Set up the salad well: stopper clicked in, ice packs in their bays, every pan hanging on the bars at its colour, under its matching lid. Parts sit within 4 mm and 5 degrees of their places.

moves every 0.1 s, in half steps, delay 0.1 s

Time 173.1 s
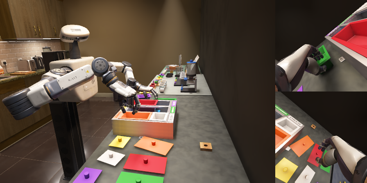C516 R486574431500600500597500475030t515524624i524569625m506569625r490540566l479539560e388551408 L522611569543588481419547535029t516475625i521431625m504431625r488431621l473429609e468560667

L506518498t500495500i500505500m500504500r500504500l500505500
L506504498t500496500i500505500m500504500r500504500l500505500
Lt500495500i500505500m500504500r500504500l500505500
L502500500t500495500i500505500m500504500r500504500l500505500
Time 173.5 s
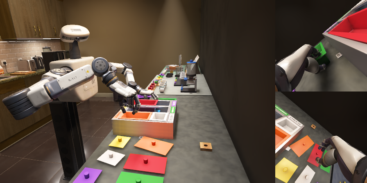C516 R486574431500600500597500475030t515524624i524569625m506569625r490540566l479539560e388551408 L523618569543588481419547535016t515468625i521438625m504436625r488436621l472436609e468563665

Lt500495500i500505500m500504500r500504500l500505500
Lt500495500i500505500m500504500r500504500l500505500
Lt500495500i500501500m500505500r500504500l500505500
Lt500495500m500505500r500505500l500505500
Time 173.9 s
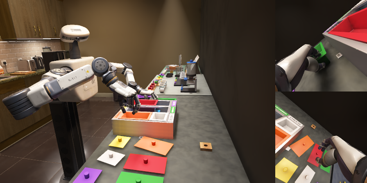C516 R486574431500600500597500475030t515524624i524569625m506569625r490540566l479539560e388551408 L523618569543588481419547535005t515463625i521444626m504441625r488441621l472442609e468563665

Lt500500499m500505500r500505500
Lt500501499m500505500r500505500l501500500
Lt500492497i500505498m500501499r500504500l501501500
Lt501481494i500510497m500502499
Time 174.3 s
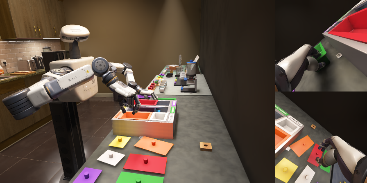C516 R486574431500600500597500475030t515524624i524569625m506569625r490540566l479539560e388551408 L523618569543588481419547535002t515462625i521443626m504446625r488446622l472446609e468563665

Lt503472489i499513495m500503497
Li499514495m501505497r500504498l500502499
Li499515494m501506497
Lt502476489r501505498
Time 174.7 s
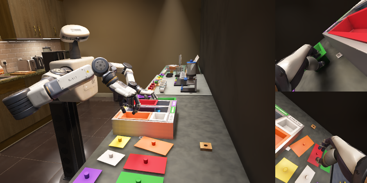C516 R486574431500600500597500475030t515524624i524569625m506569625r490540566l479539560e388551408 L523618569543588481419547535000t516458624i520444626m504446625r488448622l473447609e468563665

L500490500
L500468500r501503499
L500440498e500472506
L498416492e504462504
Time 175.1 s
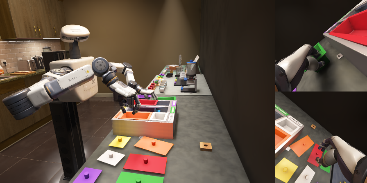C516 R486574431500600500597500475030t515524624i524569625m506569625r490540566l479539560e388551408 L523616569543588481419547535000t516458624i521443626m504447625r488450621l473448608e468562666

L493406486500502498500
L489410477
L484422465502502500500
L481434451
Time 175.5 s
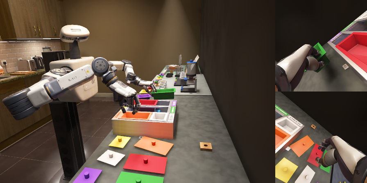C516 R486574431500600500597500475030t515524624i524569625m506569625r490540566l479539560e388551408 L522598566543588481419547535000t516458624i521443626m504447625r488450622l473448608e469555666

L477444439500502498500e551484451
L470458428500504498500
L467468418
L463480408t501477490i499516493r500503498e572500396
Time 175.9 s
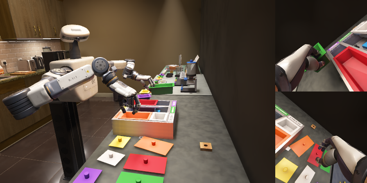C516 R486574431500600500597500475030t515524624i524569625m506569625r490540566l479539560e388551408 L517586554543588481420547537000t516458624i521443626m504447625r488450622l473448608e479552656

L459488400500502500500e568504380
L458492396e559504373
L458492394e549504365
L456492394500502498500e537502364
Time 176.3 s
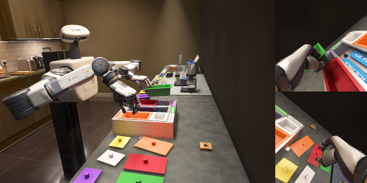C516 R486573431500600500597500475030t515524624i524569625m506569625r490540566l479539560e388551408 L509583533542588480420547538000t516458624i520444625m504447625r487450621l473448608e494552633

L456494398e525500372
L461502406500504500500
L468520424
L479542453
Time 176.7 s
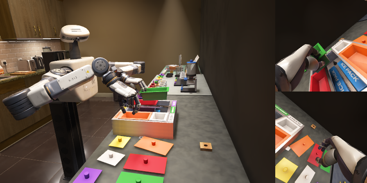C516 R486574431500600500597500475030t515524624i524569625m506569625r490540566l479539560e388551408 L501582512542588480421547539000t516458624i520444625m504447625r487450621l473448608e500553606

L491554482e497526480
L498536498e498516498
L500510500500502498500
hold
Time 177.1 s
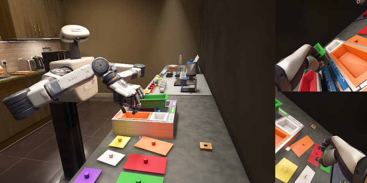C516 R486574431500600500597500475030t515524624i524569625m506569625r490540566l479539560e388551408 L498591505542589480421547540000t516458624i520444625m504447625r487450621l473448608e499558598

hold
L500504502500504500500
L502510502502506500500
L502528502504506502500t500477489
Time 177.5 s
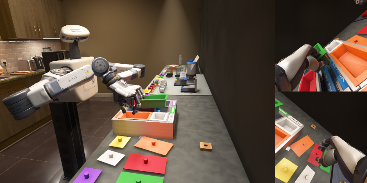C516 R486574431500600500597500475030t515524624i524569625m506569625r490540566l479539560e388551408 L498591505542588479422547541000t516458624i520444625m504447625r487450621l473448608e499558599

L502542502502504502500
L502552500
L504552500500502502500e494524504
L504546500e496516502
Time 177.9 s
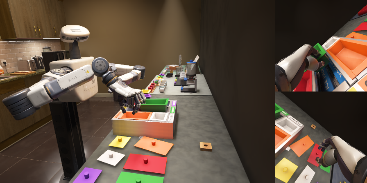C516 R486574431500600500597500475030t515524624i524569625m506569625r490540566l479539560e388551408 L499599506540589479422545544000t515458624i520444625m504447625r487450621l473448608e498562601

L506536500500500502500
L506526498
L504518498
L500508500500500500500
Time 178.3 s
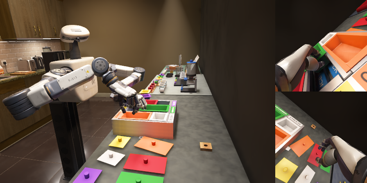C516 R486574431500600500597500475030t515524624i524569625m506569625r490540566l479539560e388551408 L500608505538590479422543545000t515458624i520444625m504447625r487450621l473448608e498566602

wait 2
Lt500478490i500517493m500505497
hold
Lt500488496i500509497m500503499r500501500
Lt500499500i501500500m501500500r500500501
L502500500t500502500i500498500m500498500r500498500l500498500
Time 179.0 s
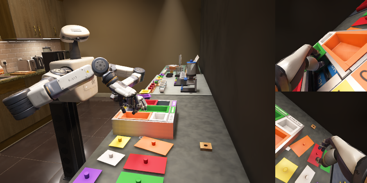C516 R486574431500600500597500475030t515524624i524569625m506569625r490540566l479539560e388551408 L500608505538590479422543545000t515458624i520443626m504447625r487450621l473448608e497567602

Lt500504500i500496500m500496500r500495500l500495500
Lt499512499i499490499m500490500r500484500l499488500
Lt499523499i500481499m500486500r500482500l499483501
Lt500518500i501487500m500485500l500483501
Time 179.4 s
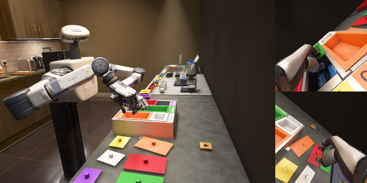C516 R486574431500600500597500475030t515524624i524569625m506569625r490540566l479539560e388551408 L500608505538590479422543545013t515466624i519436625m505439625r487439622l472440609e497566602

Lt500510500i501494500r500490500l500488500
L498496500
L494492500
L492476502l500499500
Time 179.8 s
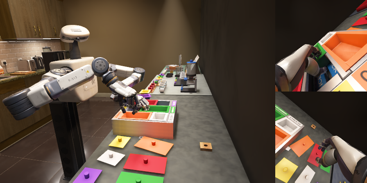C516 R486574431500600500597500475030t515524624i524569625m506569625r490540566l479539560e388551408 L500608505538590479422543545039t515480624i520426625m504427625r487427622l472425609e497566602

L492456504502502502500e506472502
L499442520502508502500e508456528
L504434540502516504500e505448564
L510446566504524506500e496452606
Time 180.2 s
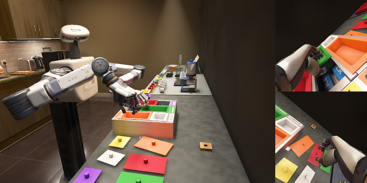C516 R486574430500600500597500475030t515524624i524569625m506569625r490540566l479539560e388551408 L499598508537591479423542548039t515480624i520426625m504427625r487426622l472424609e498561604

L511458584504532506500e480452639
L511466594504538508500e461446662
L511468594506538508500
L508474578506532506500
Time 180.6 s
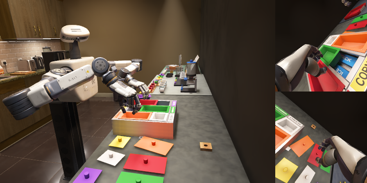C516 R486574431500600500597500475030t515524624i524569625m506569625r490540566l479539560e388551408 L500590526527593475435537567039t515480624i520426625m504427625r487426622l472424609e494551631

L507480556502524504500
L504490530
L503496512500504502500
hold
